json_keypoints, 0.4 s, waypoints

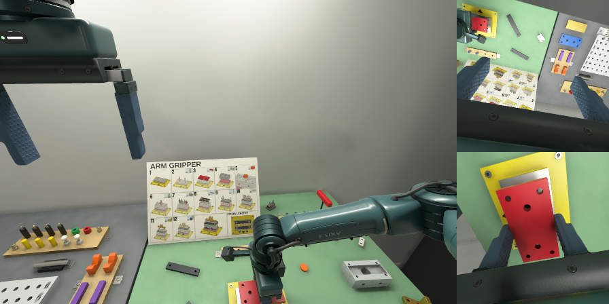R 367 -120 77, 0 -1 -100, 100 0 0, 55. L 325 137 511, 0 0 -100, 0 100 0, 110. Base. Head -6 26. Camera 121 -10 600, 89 -10 -44, -11 -99 0
{"right": {"points": [367.1, -119.5, 196.7, 329.6, -120.2, 76.7, 404.8, -120.3, 76.7]}, "left": {"points": [325.0, 136.8, 630.6, 324.9, 201.6, 510.5, 325.0, 71.6, 510.7]}, "base": [0.0, 0.0, 0.000], "head": [-0.108, 0.460]}

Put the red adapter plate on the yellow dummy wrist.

{"right": {"points": [367.0, -119.2, 185.8, 334.5, -120.3, 65.7, 399.8, -119.4, 65.8]}, "left": {"points": [325.5, 136.6, 630.6, 325.5, 201.4, 510.5, 325.5, 71.4, 510.8]}, "base": [-0.9, 0.0, 0.000]}
